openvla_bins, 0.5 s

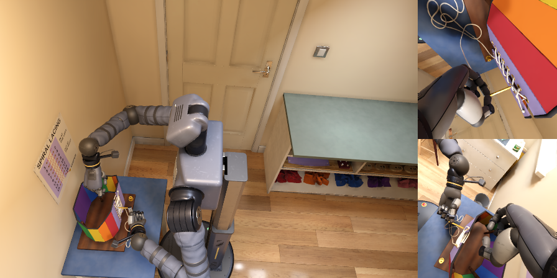R -449 210 1321, 5 44 90, -5 90 -43, 6, tips 18 32 106, 18 62 108, 6 43 74, -10 40 66, -21 39 60. L -374 322 1448, -32 -84 44, 7 -49 -87, 0, tips 18 -37 106, 19 -51 108, 6 -44 67, -10 -42 60, -22 -41 54. Base. Camera 1600, 7 -61 -79

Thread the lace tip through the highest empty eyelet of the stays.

128 143 147 134 107 139 17 128 128 128 128 128 128 128 128 128 128 128 128 128 128 128 121 178 193 128 128 128 0 128 128 128 128 128 128 128 128 128 128 128 128 128 128 128 128 128 128
